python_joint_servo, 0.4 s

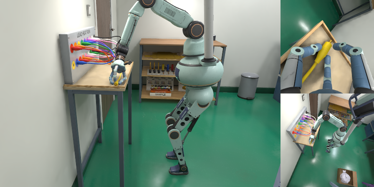R joints -12 48 104 -92 -46 89, 470 300 842, 6 77 -64, 90 23 37, 33, tips 0 -24 146, 22 12 146, -21 13 147. Torso joints 284. Base. Camera 273 1530 1245, 4 -93 -36, -100 -4 1
arm.servo_j([-0.215, 0.843, 1.807, -1.607, -0.802, 1.555])
arm.gripper.move(0.033)
arm.move_thumb(0.000, -0.024, 0.146)
arm.move_index(0.022, 0.012, 0.146)
arm.move_middle(-0.021, 0.013, 0.147)
torso.move(0.284)
base.move(0.000, 0.000, 0.000)

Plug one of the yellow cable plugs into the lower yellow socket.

arm.servo_j([-0.215, 0.854, 1.801, -1.600, -0.798, 1.546])
arm.gripper.move(0.024)
arm.move_thumb(0.000, -0.018, 0.147)
arm.move_index(0.015, 0.008, 0.146)
arm.move_middle(-0.017, 0.010, 0.147)
